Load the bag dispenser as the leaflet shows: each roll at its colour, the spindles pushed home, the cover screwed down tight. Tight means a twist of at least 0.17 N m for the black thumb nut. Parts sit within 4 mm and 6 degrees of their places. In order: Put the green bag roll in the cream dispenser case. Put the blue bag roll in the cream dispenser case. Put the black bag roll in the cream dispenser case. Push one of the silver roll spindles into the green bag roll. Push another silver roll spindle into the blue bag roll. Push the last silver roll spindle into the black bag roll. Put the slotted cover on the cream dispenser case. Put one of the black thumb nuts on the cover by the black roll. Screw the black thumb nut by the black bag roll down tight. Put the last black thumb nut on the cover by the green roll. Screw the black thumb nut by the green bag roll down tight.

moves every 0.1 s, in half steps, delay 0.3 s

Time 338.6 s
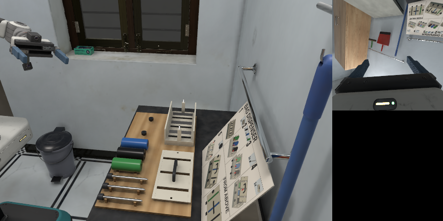C531 R416566429568515428567528569110e289528456

hold
B503500503
B509500510
B518500522
B527501535
R504502503 B535501547
B542501557
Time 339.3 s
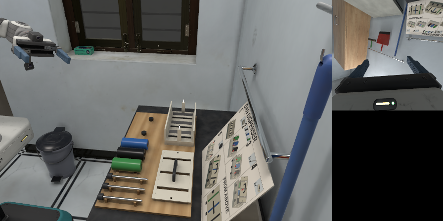C531 R422566431570515430565528570110e293528456

B548502568
B552503575
R503500501 B553503580
B553505583
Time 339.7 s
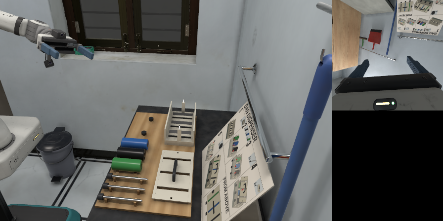C531 R440566442576515437559528576110e311528454

B551506581
B546507577
B541508569
B534509553
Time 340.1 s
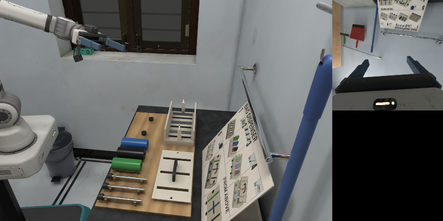C531 R464566464585515450545528585110e335528455

B525509533
B515510514
R497498493
hold
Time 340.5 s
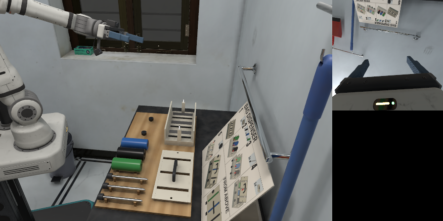C531 R478566488592515465530528591110e351528456

hold
R500500500
hold
hold
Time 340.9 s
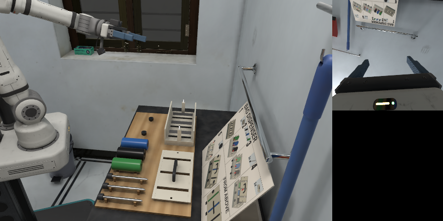C531 R478566486592515465531528591110e352528456

hold
hold
hold
R498510486508506503460 B500500500
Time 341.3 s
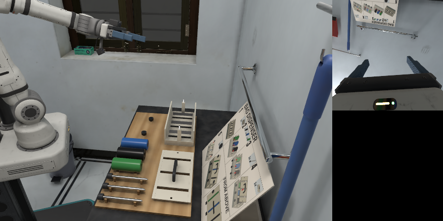C531 R478566487592515465530528591110e352528456

R495522471516512506460
R492528460522516505460
R497536455528520507460
R494538450530522508460
R488534450530524508465
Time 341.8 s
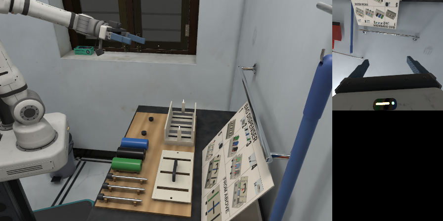C531 R476569482590520461535521591103e351528456

R489532452530524508500
R491532456529524506500
R487528458531524505500
R484524461530524504500
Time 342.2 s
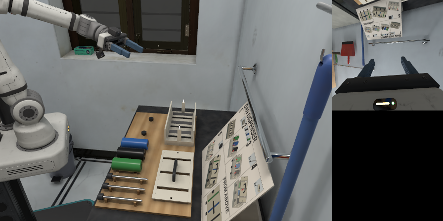C531 R475578470580536452552501586063e350528458

R483522464529524504500
R484522466528524503500
R483520468529524502500
R482520471529526502500
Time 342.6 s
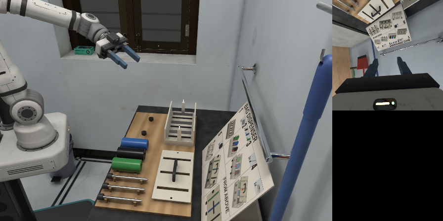C531 R472583463571548448564486575055e348528459

R481520474529526500500
R482522475527526501500
R482520475527526501500
R483520477528526498500
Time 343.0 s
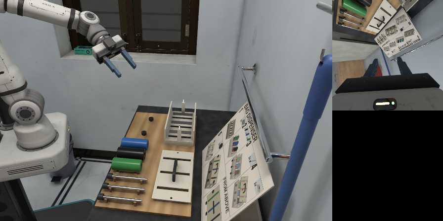C531 R468588456560560448577472557055e347528461

R483520482527526496500
R483518482527526496500
R483518483527528496500
R484520485525528497500
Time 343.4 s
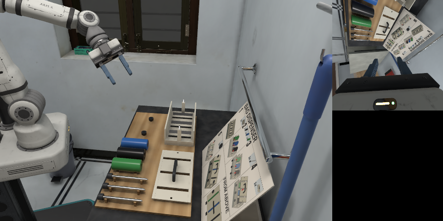C531 R464593451551570450586461534055e346528463

R485520487525528497500
R485518487527528496500
R488518488526528494500
R489518490524528495500
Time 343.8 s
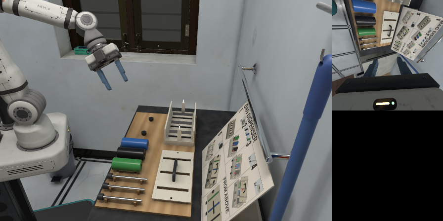C531 R461597448544578455589454507055e345528465

R489518490524528495500
R489518490523528494500
R489516492523528494500
R492516493523528494500
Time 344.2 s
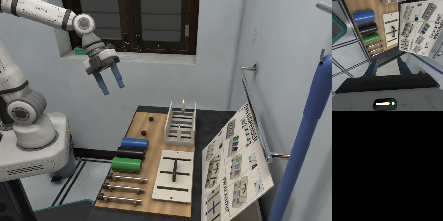C531 R458601445538585462585452479055e345528467

R494518492523528494500
R494518492523530492500
R494516492523530492500
R496516491523530492500
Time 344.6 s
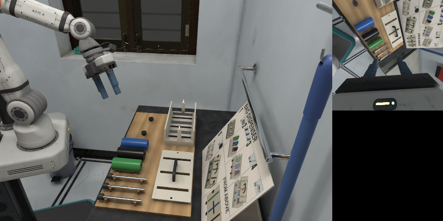C531 R456605443535589471574455450055e346528469

R498516490523530492500
R498516490523528492500
R498516490523528492500
R498516490522530490500
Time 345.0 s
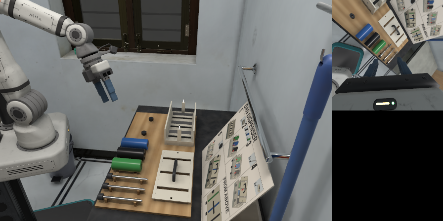C531 R455609441535591478556461427055e347528471

R499514489522530490500
R501512488520530491500
R503510488520530491500
R503506488520530491500
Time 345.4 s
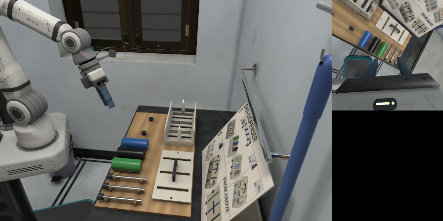C531 R454612440538591485538470413055e348528473

R500504487520530491500
R501502484521530488500
R503502483521530488500
R502502486518528492500
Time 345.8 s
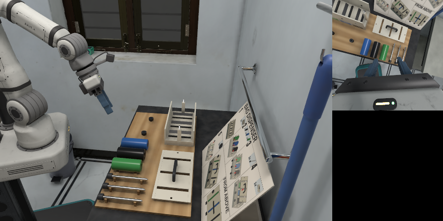C531 R455614437541591490515482403055e349528474

R501502488515524493500
R500500491510518493500
hold
R502498499502502499500
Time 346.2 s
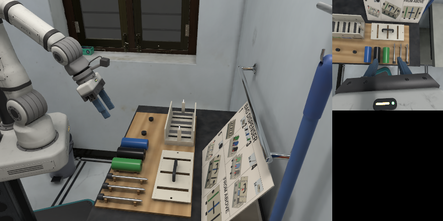C531 R455615434546588493493496400055e350528475

hold
hold
R500502500
R500506500e500506500
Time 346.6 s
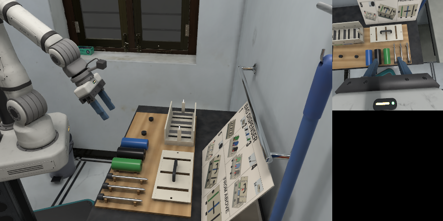C531 R455615433548588494487500401055e350528475

R500516500e498518501
R500528500e498530501
R500538500e500538500
R500548500e502540499
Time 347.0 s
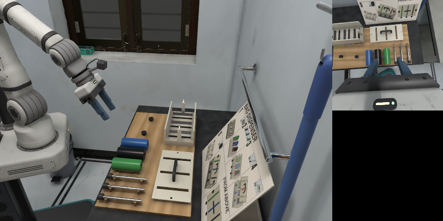C531 R455616433548588494487500401055e350529475

R500550500e504540498
R500548500e504540498
R500544500e502540499
R500538500e498540501
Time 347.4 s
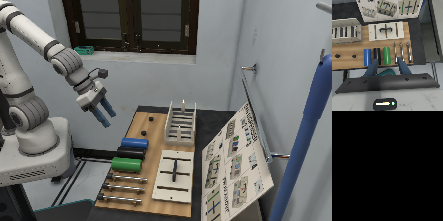C531 R455625433548588494487500401055e351538475

R500538500e498540501
R500538500e498542501
R500542500e500542500
R500540500e498542501
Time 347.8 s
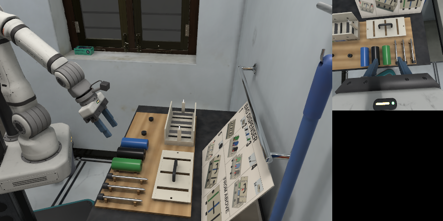C531 R455634433548587494487500401055e351547475

R500542500e500542500
R500540500e500542500
R500542500e500542500
R500542500e500542500
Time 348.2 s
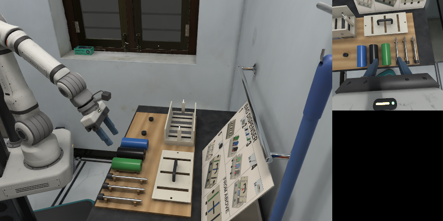C531 R455645433548587494487500401055e351556475

R500542500e500542500
R500538500e498542501
R500532500e496542502
R500524500e495538503
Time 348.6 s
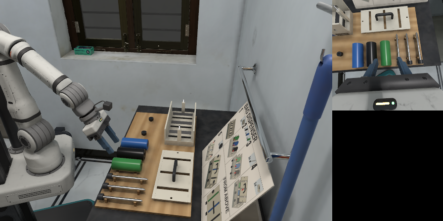C531 R455653433548588494487500401055e351565475

R500512500
hold
hold
hold
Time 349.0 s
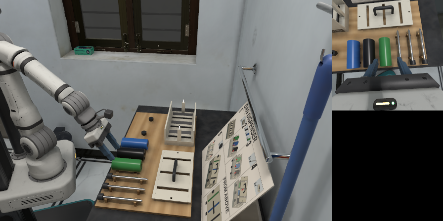C531 R455659433548588494487500401055e350573475

hold
R504514505
R511530508
R513538509501500502500
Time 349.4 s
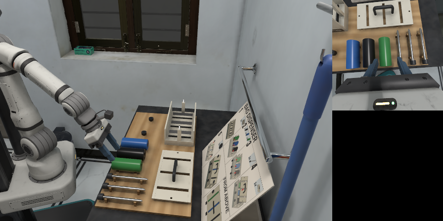C531 R455659433548588494487500401055e350572475

R512538508
R511540504
R511540499
R510536498
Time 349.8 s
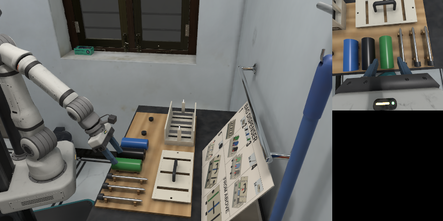C531 R458667435547588494487500401055e355571472

R506530499
R503518501
hold
R500500500
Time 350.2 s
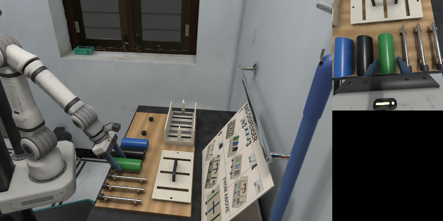C531 R460674435547588494487500401055e361571469

hold
R500500500500500500484
hold
hold
hold
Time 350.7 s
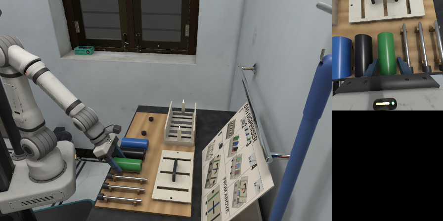C531 R460675435547588494487500401055e362571469

hold
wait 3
R499472498
R499442498
R496414502
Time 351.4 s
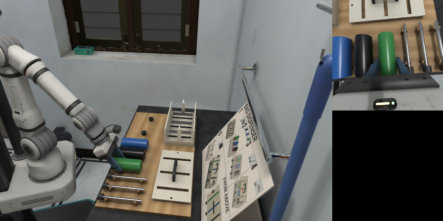C531 R460675435547588494487500401048e362571469

R498400505
R509398520502500499500
R522408538
R539436561
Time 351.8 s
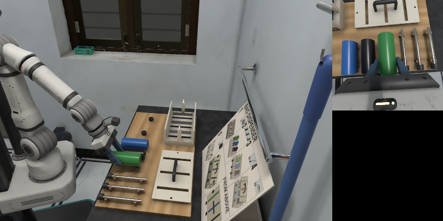C531 R459661435547588494487500401048e353572473

R551462578
R558486588
R560500591
R563504592
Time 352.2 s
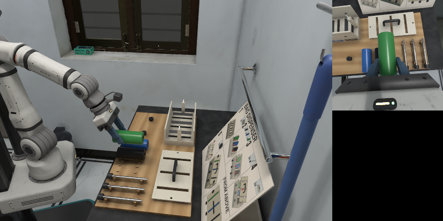C531 R466644445547588494486500401048e351572470

R563506592
R560506591
R560506591
R562506590
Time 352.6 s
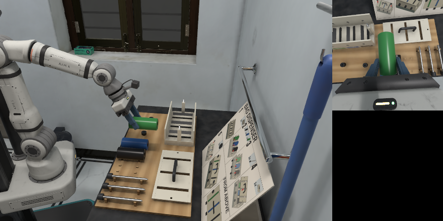C531 R479643464547588493486500401048e362571467

R562508590
R560506591
R560506591
R561506589
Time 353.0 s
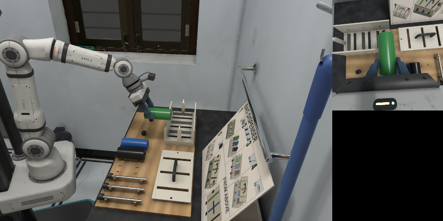C531 R494645486547588493486500401048e378571469

R561506589
R558504588500500500500
R555504585
R545504567
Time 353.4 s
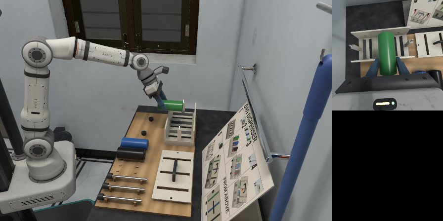C531 R507646505547588493486500401048e394575477

R530502546
R515498524
R507498510
hold
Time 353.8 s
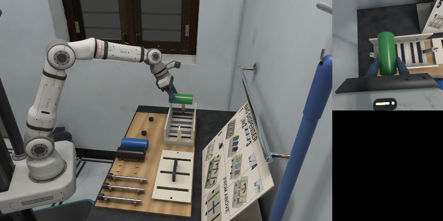C531 R517647520547588493486499401048e406580485

hold
hold
hold
hold
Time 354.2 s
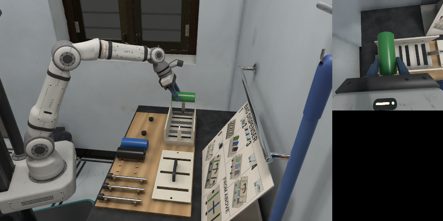C531 R518647521547588493486500401048e407581486

R499518498
R497538499500498500500
R498556501
R498562501
R500560500
R500554500
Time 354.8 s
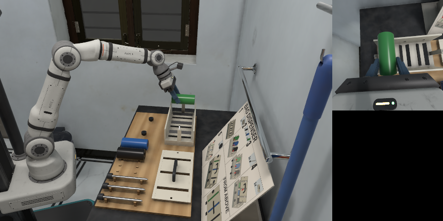C531 R518652521547588493487499401048e408581486

R500542500
R499530498
R499514498
hold
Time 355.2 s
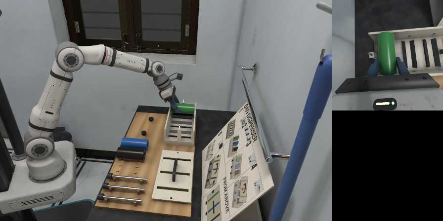C531 R518665521547588493487500401048e411583488

hold
R498498501
hold
hold
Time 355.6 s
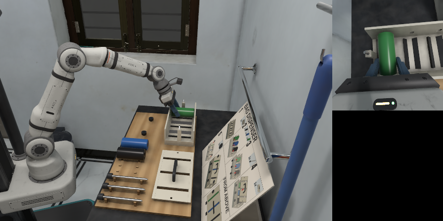C531 R518668521547588493487500401048e411583488

R500500500500500500515
R500500500500500500508
hold
hold
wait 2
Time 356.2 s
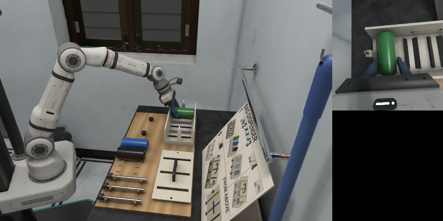C531 R518668521547588493487500401062e411583488

hold
hold
R494472501
R487444501
R479418499
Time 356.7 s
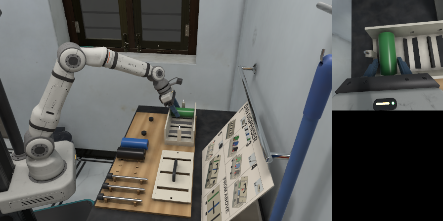C531 R518668521547588493487500401056e411583488

R474408492
R460418470501500497500
R444442447500500496500
R436472428
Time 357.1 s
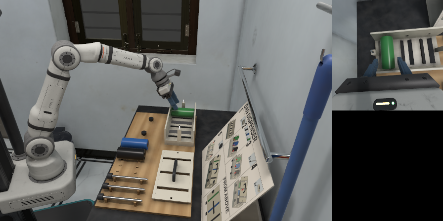C531 R514653520547588493487500401056e404580485

R437494421498500496500
R437502417498502496500
R434502416498502496500
R434502416498500496500
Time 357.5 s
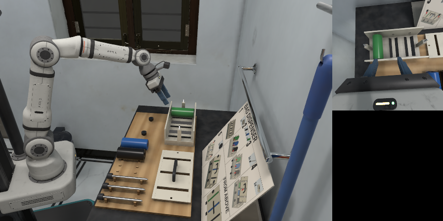C531 R501645506550586494487500401056e388573476

R434504416498500496500
R434504416500500496500
R433504418500502496500
R434510420498502496500
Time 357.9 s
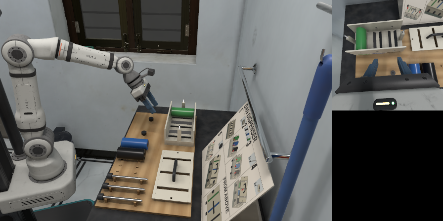C531 R485646486553584493487500401056e369570468

R436522424
R442548441499500498500
R452568463
R475564483
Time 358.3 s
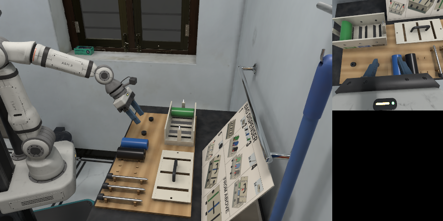C531 R470650469556583493487501401056e351572465

R495548494
R502528499
R502512499
hold
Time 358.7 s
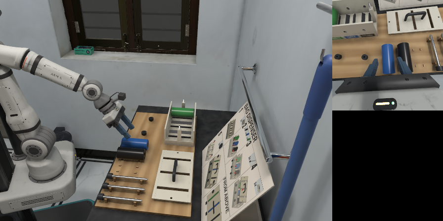C531 R466661466556582493487501401056e349572466

hold
R500500500
hold
hold
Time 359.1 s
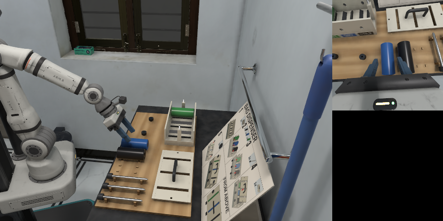C531 R466663466556582493487500401056e350572466

R505514502
R512530501
R515540500
R513540499500502500500
R510536498
R510530498
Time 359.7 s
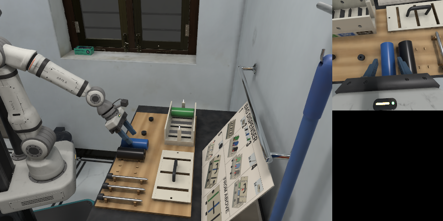C531 R468669466556583493487500401056e356571466

R506518499
hold
hold
hold
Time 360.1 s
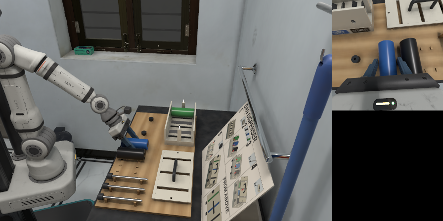C531 R470675466556583492486500401056e363571467

R500500500500500500484
hold
hold
hold
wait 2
